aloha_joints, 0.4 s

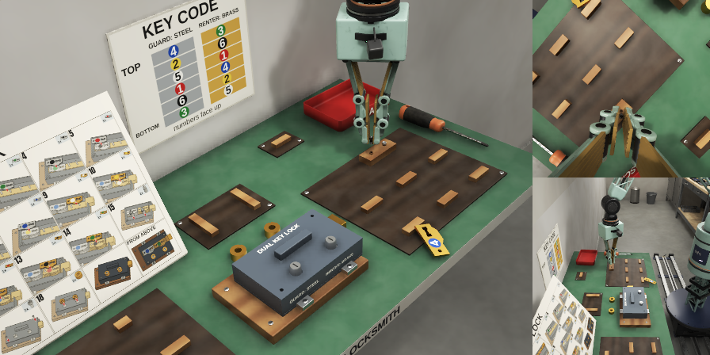R joints 14 44 107 1 29 -108, 758 -180 72, -1 1 -100, 100 5 -1, 7. Torso joints 160. Base. Camera 620 887 750, 26 -77 -59, -96 -26 -8
[0.245, 0.773, 1.864, 0.015, 0.513, -1.879, 0.04, 0.160, 0.000, 0.000, 0.000]

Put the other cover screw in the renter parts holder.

[0.242, 0.777, 1.873, 0.003, 0.490, -1.865, 0.00, 0.160, 0.000, 0.000, -0.001]
